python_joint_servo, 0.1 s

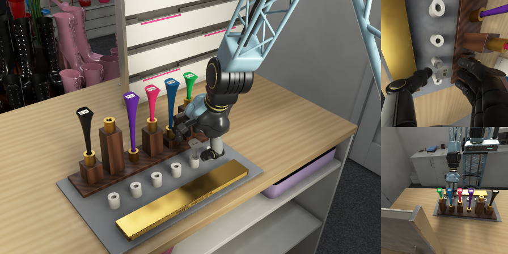R joints 19 44 8 112 0 2 -21, 764 -127 87, 40 0 -92, 91 13 40, 58, tips 0 -41 176, 30 39 178, 0 40 178, -30 39 178. Torso joints 666. Camera 34 353 736, 70 -44 -57, -51 -86 3
arm.servo_j([0.327, 0.760, 0.143, 1.954, 0.003, 0.029, -0.373])
arm.gripper.move(0.058)
arm.move_thumb(0.000, -0.041, 0.176)
arm.move_index(0.030, 0.039, 0.178)
arm.move_middle(0.000, 0.040, 0.178)
arm.move_ring(-0.030, 0.039, 0.178)
torso.move(0.666)

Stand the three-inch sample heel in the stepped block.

arm.servo_j([0.327, 0.760, 0.143, 1.955, 0.003, 0.027, -0.373])
arm.gripper.move(0.055)
arm.move_thumb(0.000, -0.039, 0.176)
arm.move_index(0.030, 0.038, 0.178)
arm.move_middle(0.000, 0.038, 0.178)
arm.move_ring(-0.030, 0.037, 0.178)
